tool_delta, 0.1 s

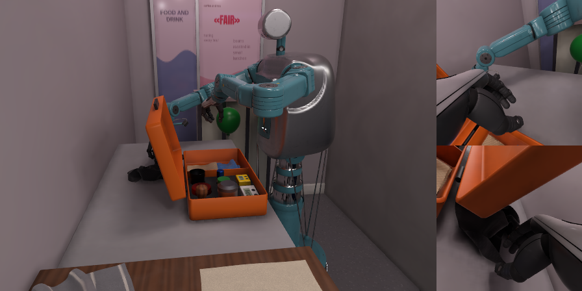R -270 495 1352, -9 99 -7, -44 -10 -89, 30, tips 15 24 124, 21 70 125, 4 69 125. L -11 327 1348, 22 91 36, 85 0 -53, 27, tips 15 -26 124, 21 -68 126, 4 -68 125. Base. Camera 1340, 0 31 95, 100 0 0

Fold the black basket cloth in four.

R501502512500499500501t500500500i500500500m500500500 L500500500500500500499t500500500i500500500m500500500
